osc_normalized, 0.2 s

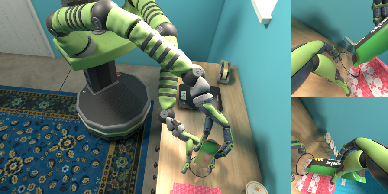R 937 -120 214, 41 -66 -62, 87 49 6, 50, tips 16 8 147, 23 73 144, 6 74 145. L 939 -126 52, 76 -57 -33, -60 -80 0, 82, tips 15 9 145, 23 -88 144, 6 -89 144. Camera 1046 -457 845, -50 39 -77, 61 79 0

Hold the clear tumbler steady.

[0.004, 0.001, -0.024, 0.000, 0.000, 0.000, 0.41, 0.000, 0.000, 0.000, 0.000, 0.000, 0.000, 0.000, 0.000, 0.000, 0.000, 0.000, 0.000, 0.000, 0.000, 0.000, -0.15, 0.000, 0.000, 0.000, 0.000, 0.000, 0.000, 0.000, 0.000, 0.000]
